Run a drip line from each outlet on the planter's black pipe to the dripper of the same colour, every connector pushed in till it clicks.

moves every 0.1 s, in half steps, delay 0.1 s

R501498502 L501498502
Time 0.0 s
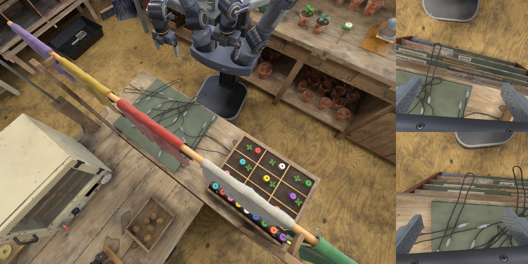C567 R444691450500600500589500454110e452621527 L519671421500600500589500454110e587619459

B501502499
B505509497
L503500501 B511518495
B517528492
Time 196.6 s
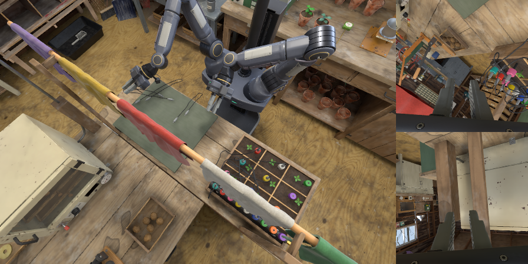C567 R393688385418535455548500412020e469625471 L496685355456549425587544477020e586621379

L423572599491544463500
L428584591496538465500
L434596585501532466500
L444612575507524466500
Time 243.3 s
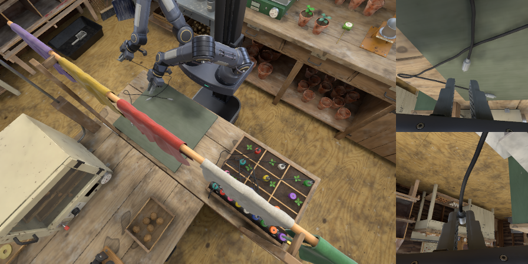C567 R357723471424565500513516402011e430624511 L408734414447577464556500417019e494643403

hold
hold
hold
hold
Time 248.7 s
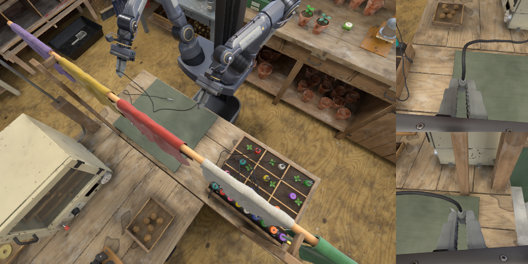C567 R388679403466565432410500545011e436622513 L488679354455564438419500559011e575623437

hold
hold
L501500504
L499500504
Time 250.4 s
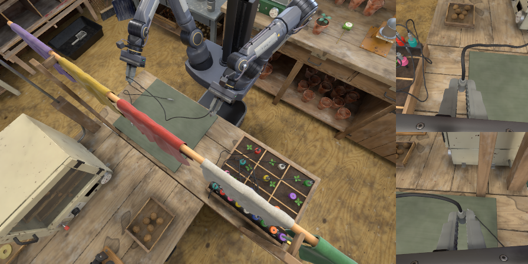C567 R406679390467565432410500544011e454622500 L505679342455564438419500559011e593623424

B500559501
B500563501
B500567501
B500571500
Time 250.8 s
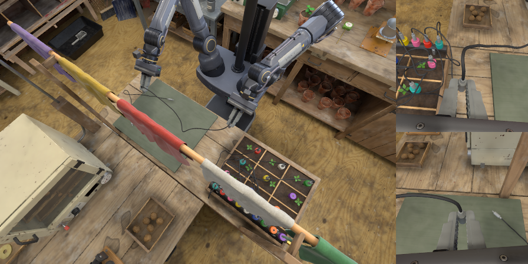C567 R427679374467565432410501544011e475622484 L527679327455564438419500559011e614623408

B500572501
B500573501
B500573501
B500576501
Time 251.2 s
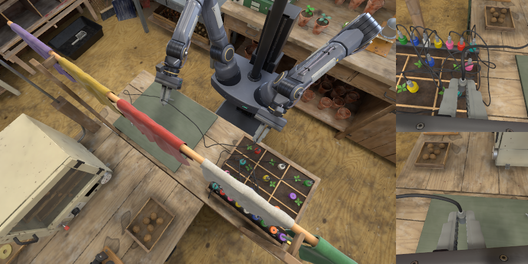C567 R449679358467565432410500544011e493622471 L549679311455564438419500559011e633623395

B500573501
B500573501
B500570501
B500568501
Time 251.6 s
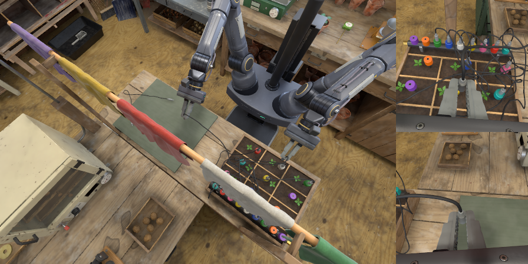C567 R475679339467565432410500544011e519622453 L575679293455564438419500558011e658623377

B500564501
B500559501
B500555500
B500549500
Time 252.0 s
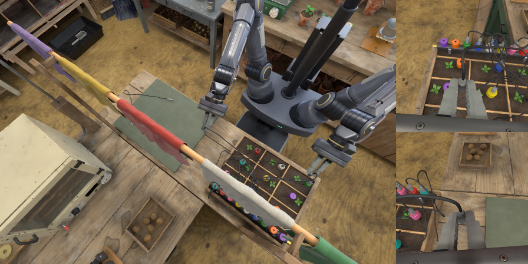C567 R499679322467565431410500544011e545622433 L599679276455564438419500558011e685623358

B500542501
B500536501
B500529500
B500522500
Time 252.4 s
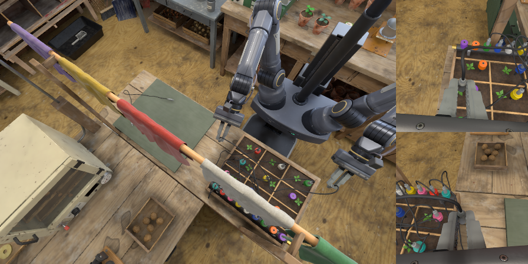C567 R511679314467565431410500543011e556622426 L611679267456564438419500558011e696623351

B500515500
hold
hold
hold
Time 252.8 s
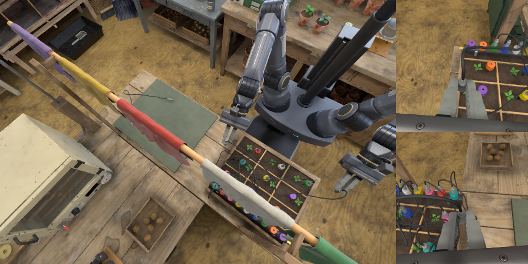C567 R515679310467565431410500543011e561622422 L615679264455564438419500558011e701623347

hold
hold
R504502494 L494502496502500499500
R507506485 L483508487504502501500
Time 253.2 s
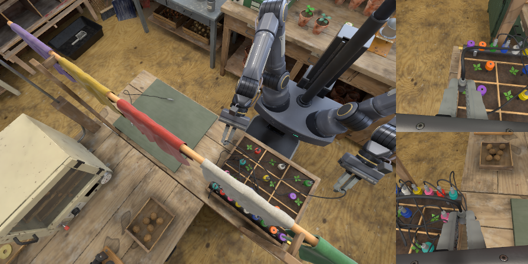C567 R514679311467565431410500543011e561622422 L614679264456564438419500558011e701623347

R514516461 L459516468504506501500
R520528438 L433522447504508501500
R525538415 L411524429503510501500
R530544405 L397522420499512503500
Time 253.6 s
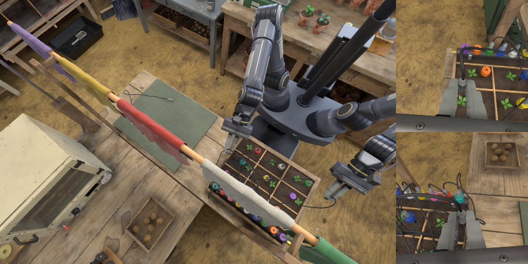C567 R517684301467565432410500543011e556623416 L604683256453567442421498561011e695621335

R531540408 L392522415493514505500
R528534422 L392524415491514505500
R518520449 L397536420491514503500
R510510475 L404550426491512503500
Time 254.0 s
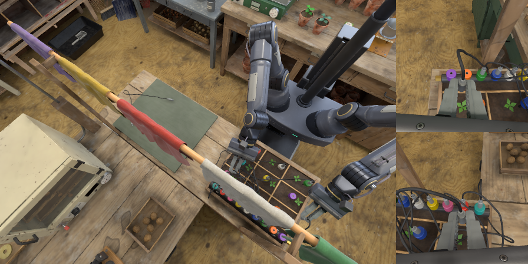C567 R523692283467565432410500543011e550626398 L581689238446564445427499569011e679626312

R506502494 L425566444496508501500
L448572461499504498500
R501498502 L471556478501502497500
L488534491502500499500
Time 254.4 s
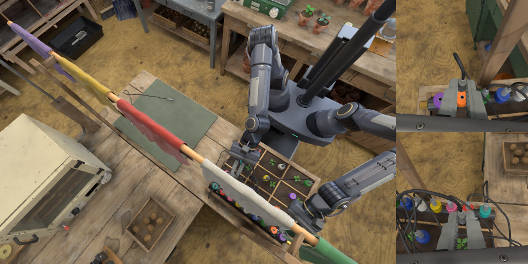C567 R524693280467565431410500543011e550626394 L566703227444563447431501573011e663635296

L497512499502500499500
hold
hold
hold
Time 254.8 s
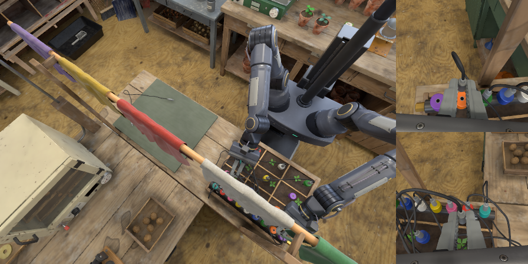C567 R523693280467565431410500543011e550626394 L565706226444564447431500573011e661638294

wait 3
R501500504 L501496502
hold
hold
R501498502
hold
L501508504502500499500
L501528508503500497500
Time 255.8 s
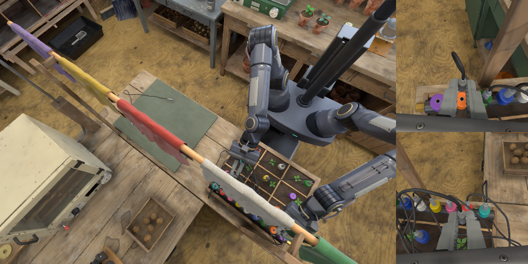C567 R523693281467565431410500543011e550626394 L565706226445565448431500573011e661638294

L500538511504500494500
L499534509
L502528506
L503526503
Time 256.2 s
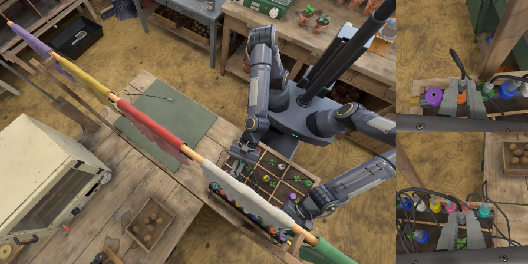C567 R523693280467565431410500543011e550626394 L565714228446567449431500573011e658639293

L503524501
L501524502
L501532502
L501538502503500497500
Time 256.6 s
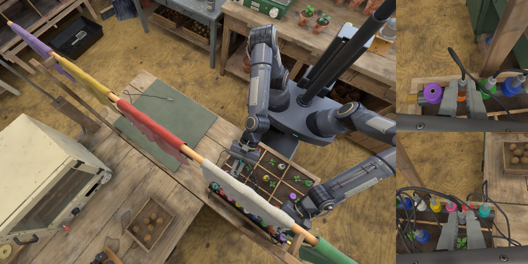C567 R524693281467565431410500543011e550626394 L565716228445566448431500573011e656639293

L501540502
hold
L501526502
L501512502
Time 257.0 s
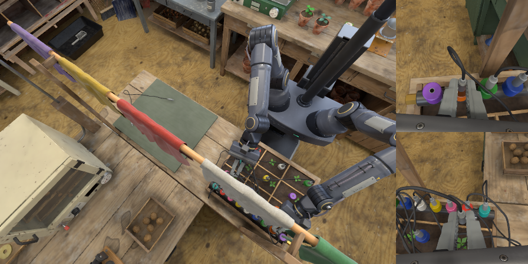C567 R523693281467565431410500543011e550627393 L565717228445565448431500573011e655639294

L501504502
hold
L501504504
hold
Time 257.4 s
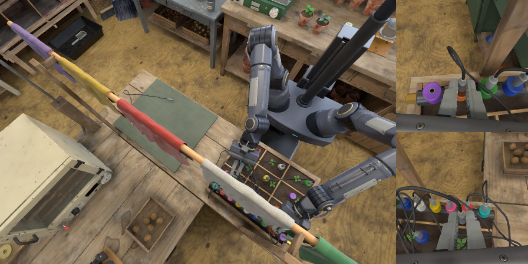C567 R523693280467565431410500543011e550627394 L565717228446567449431500573011e656640293

hold
L501498502500500500500
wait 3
L501498502500500500510
L501498502500500500509
hold
hold
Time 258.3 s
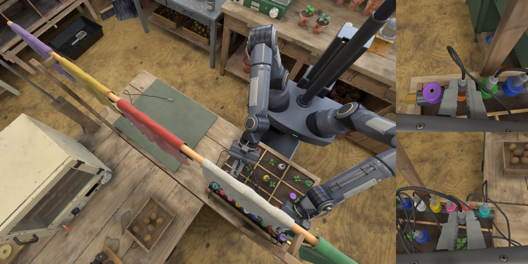C567 R523693280467565431410500543011e550626394 L565717228446567449431500573015e656640293

L503496503
L510492509
L517478517498500501500
L529448528494502502500
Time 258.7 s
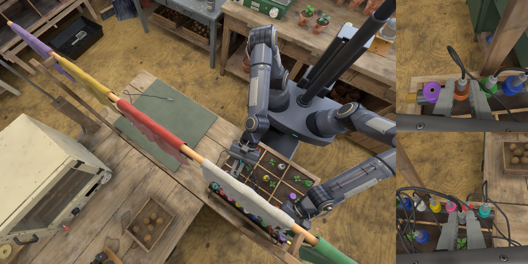C567 R523693280467565431410500543011e550626394 L566716228446567449431500573020e658638294

R504498501 L541418532491502503500
R511500496500498500500 L556394531487500507500
R527502486500494500500 L564392526490492514500
R553504469500490500500 L569410516506480528500
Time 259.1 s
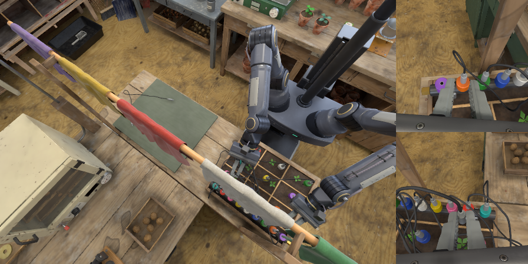C567 R524693280468565431410500543011e550627393 L574701234444562445432503573020e667630303

R578502451500486500500 L568436508524470543500
R598496440499486503500 L556464502536466555500
R606494435497486503500 L542480500543464561500
R611494431495488504500 L536488500544462565500
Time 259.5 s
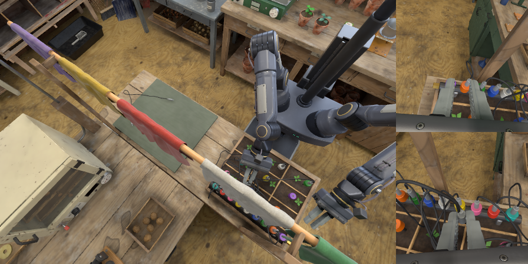C567 R541693269474565428406500534011e553628383 L588687235438552442422466553020e683625315

R609502432492492503500 L535492498545460567500
R604516434494494500500 L534494501544460565500
R589534441 L535496498544460563500
R568554453501498497500 L537498497542460564500
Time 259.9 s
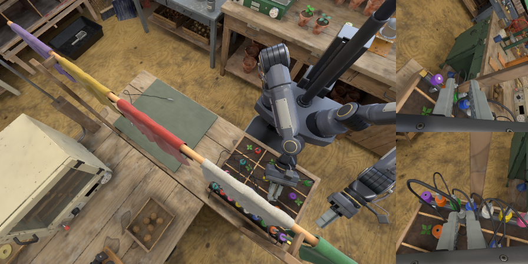C567 R564696254477562425404500528011e561632367 L596685235433541438440421513020e685623320

R542560470504500499500 L539498497539458563500
R519544487506500498500 L542498498539456563500
R508526497 L546498499538456565500
R501508502 L552498498536454566500
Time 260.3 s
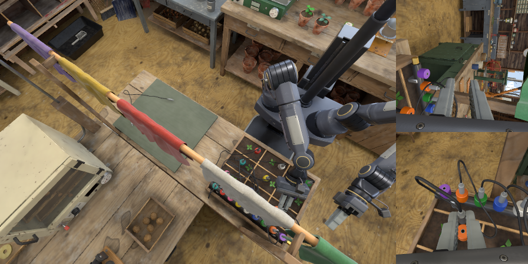C567 R572706247478564426404500528011e564635359 L603685234436531430478405478020e686623322

L557496499530454561500
L562492501523456553500
L560488502517464541500
L546488505509478525500
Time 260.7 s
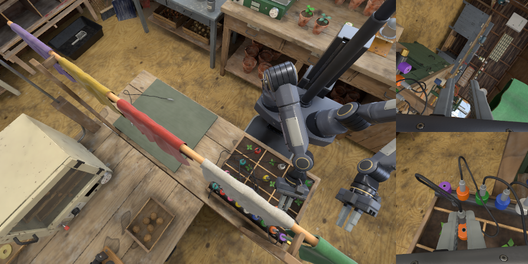C567 R572707247479565427404500528011e564636359 L617684233452522415536417458020e689622327

L527488505501488510500
L510494503499496503500
L501496502
hold
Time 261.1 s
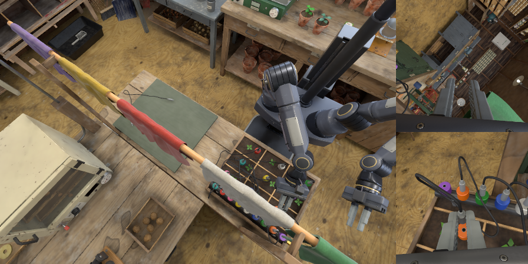C567 R572707247478565427404500528011e564636359 L622683233456520412545421459020e690622328

hold
R501518504504500499500
R502536506506500498500
R501540504
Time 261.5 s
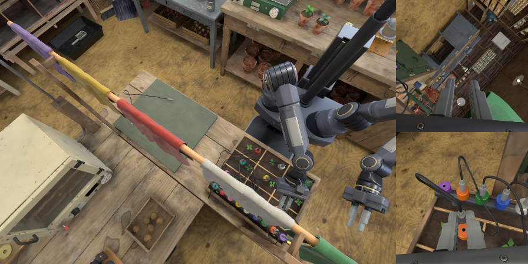C567 R572708247479565427404500528011e564636358 L622683233456520412545421459020e690622328

R501530504502500499500
R501524504502500499500
R499522504
R499524503
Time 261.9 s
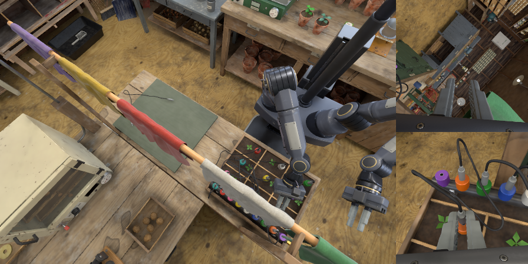C567 R572715248479567429404500528011e565638356 L622683233456520412545421459020e690622328

R499526503
R501532502
R501536502e512510485
hold
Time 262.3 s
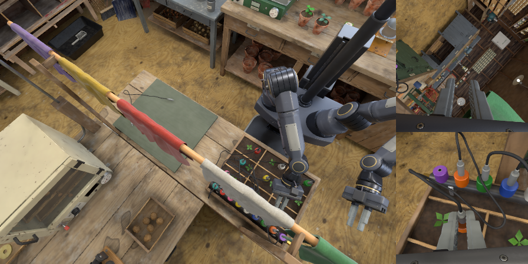C567 R572718248479566428404500528011e566639354 L622683233456520412545421459020e690622328

hold
R499518504
R499504504
R499502504
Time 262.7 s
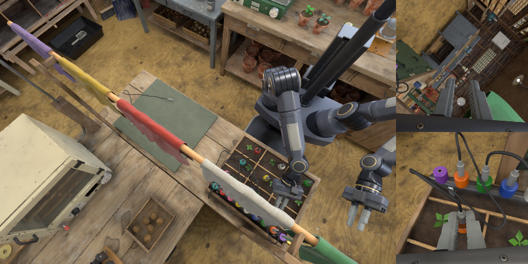C567 R572718248479566428404500528011e567639354 L622683233456520412545421459020e690622328

hold
R501502504
hold
R501502504502500499510
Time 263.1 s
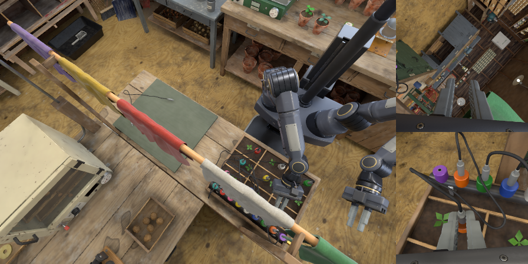C567 R572718248479567429404500528011e566639354 L622683233456520412545421459020e690622328

R501502504502500499509
hold
hold
R499496504
R501490508
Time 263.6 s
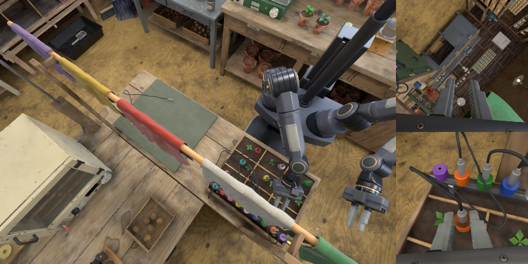C567 R572719248479567429404500528020e566639354 L622683233456520412545421459020e690622328

R502480518498498501500
R506454534494496502500
R507426549492496501500
R496398561488498502500
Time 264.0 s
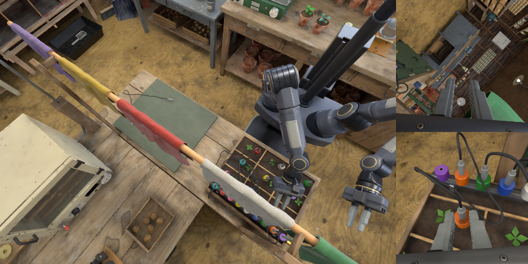C567 R573715251480566428404500527020e566636358 L622683233456520412545421459020e690622328

R478390565485498505500
R453402570487492517500
R430424573492484532500
R423452570499472551500
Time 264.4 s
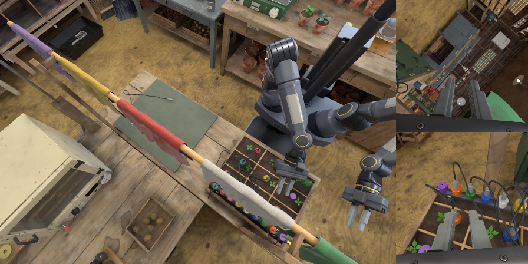C567 R569693264479558421403496524020e563625379 L622683233456520412545421459020e690622328

R423472565506460566500
R428490560511456573500
R426498560514456576500
R422502568517458577500
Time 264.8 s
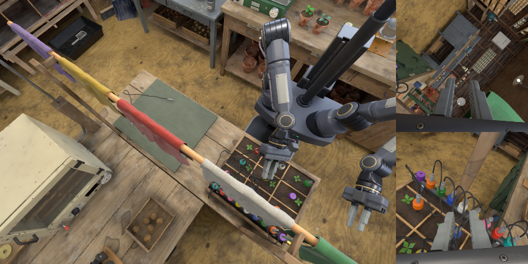C567 R553686278476550417411455498020e560622397 L622683233456520412545421459020e690622328

R419500571517464572500
R420494573514476559500
R429490570509486543500
R450488552505494526500
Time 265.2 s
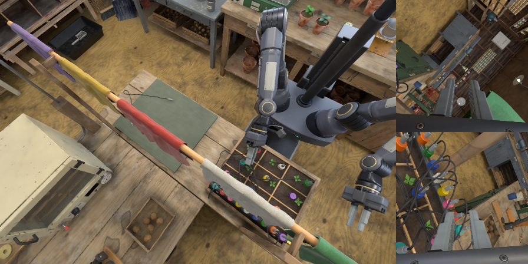C567 R534686294472547416451418470020e560621413 L622683233456520412545421459020e690622328

R473490531502500512500
hold
R497498503
hold
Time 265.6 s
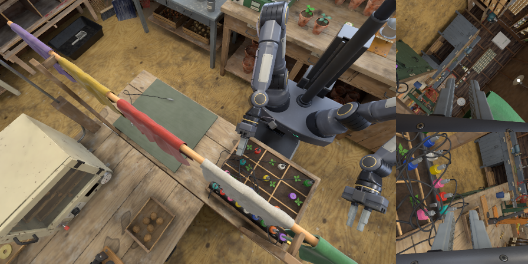C567 R529684300469546417459414468020e561621417 L622683233456520412545421459020e690622328

hold
hold
B500497500
B500491500
B500485500
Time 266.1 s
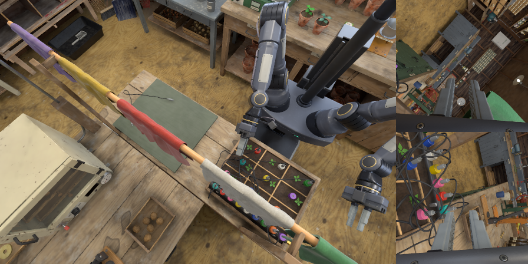C567 R529684300469546417459414468020e560621417 L621683233456520412545421459020e689622329

B500479500
B500472500
B500466501
B500461501
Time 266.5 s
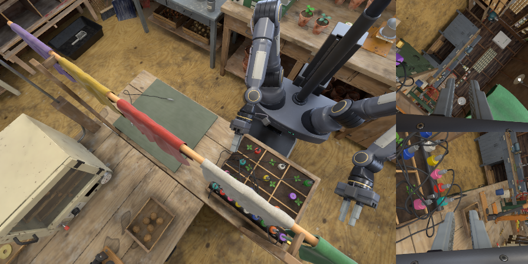C567 R520684306469546417459414469020e551621424 L613683239456520412545421459020e680622336

B500455500
B499450500
B499446500
B500442501
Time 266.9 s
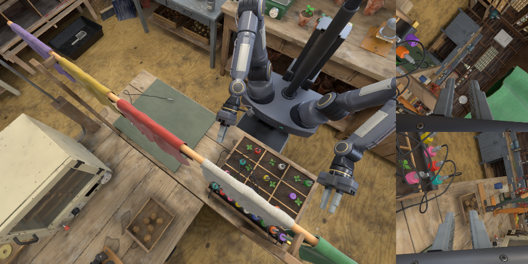C567 R507684315469546417459414468020e539621432 L600683249456520412545421459020e668622344

B500437501
B500433501
B499430500
B499430500
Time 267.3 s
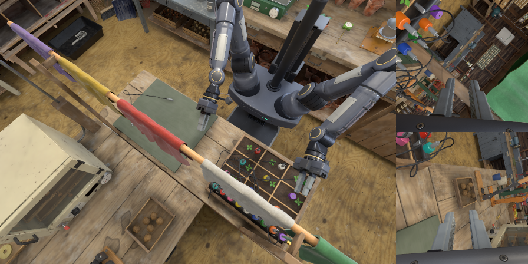C567 R486684330469546417459414468020e517621447 L579683264457520412545421459020e647622360

B499427501
B500426501
B500425501
B500425500
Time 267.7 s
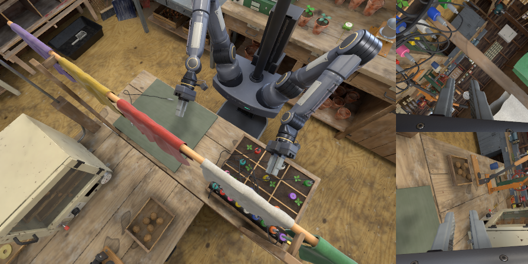C567 R458684350469546417459414468020e486621469 L551683284457520412545421459020e616622382

R503498503 B500425501
B500426501
B499426501
B499428500
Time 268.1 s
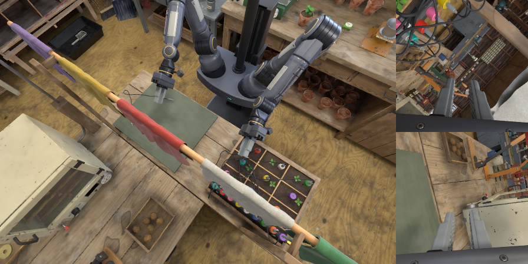C567 R435684366469546417459414468020e467621483 L529683300457520412545421459020e597622396

B499430500
B500434501
B500436501
B500442500
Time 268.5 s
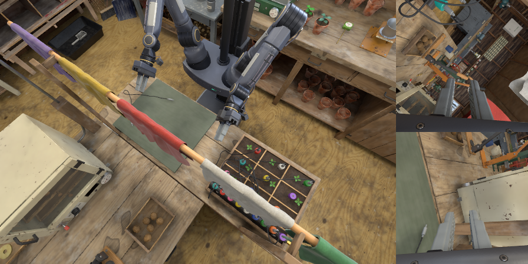C567 R408684385470546416459415468020e437621504 L502683319457520412545421460020e567622417

B500445500
B500451501
B499454501
B499460500
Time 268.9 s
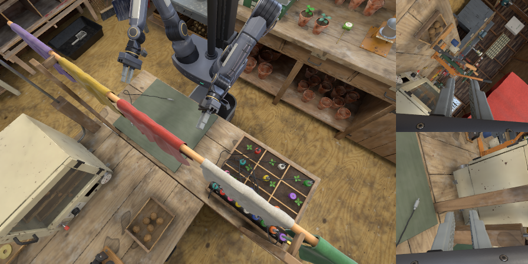C567 R392684396470546416459414468020e423621513 L486683330457520412545421460020e553622426

R503498501 B500466500
B500471500
B500478500
B500484500
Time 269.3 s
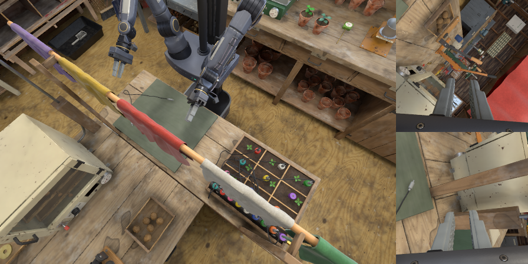C567 R379684405470546416459415468020e409621523 L472683340457520412545421460020e539622436

B500491500
hold
hold
R505496490501496504500 L501504510503500501500
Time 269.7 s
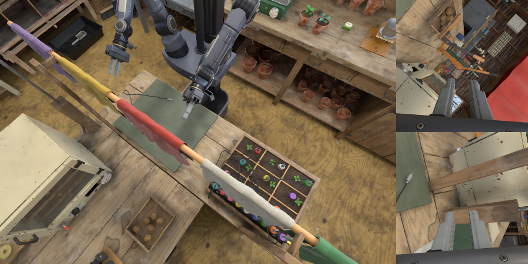C567 R376684408470546416459415468020e407621525 L470683342457520412545421460020e537622438

R502496480503492508500 L497510522506498506500
R503500467508480523500 L491522539515492524500
R506506458513466538500 L490530555524482543500
R507514455515454550500 L491534558531470557500
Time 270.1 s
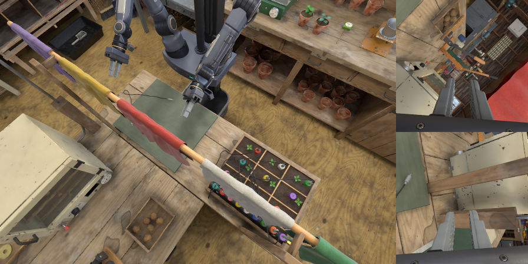C567 R377684403472546416468413463020e407621521 L469685346458522412552427457020e538622438

R508522457518446557500 L494532555535462564500
R506528462519444559500 L495532551536456566500
R508532463519444561500 L496530550534450566500
R507536466517444560500 L499530545532446561500
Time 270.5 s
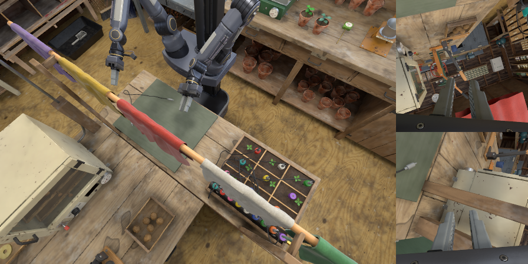C567 R378689393485549414520417449020e402623511 L468692357471528409587469462020e536622436

R507540466515442560500 L501530546531440559500
R506546468515440560500 L501530546530436555500
R506552470514440559500 L501530546528432549500
R506558470514440557500 L502530548528428543500
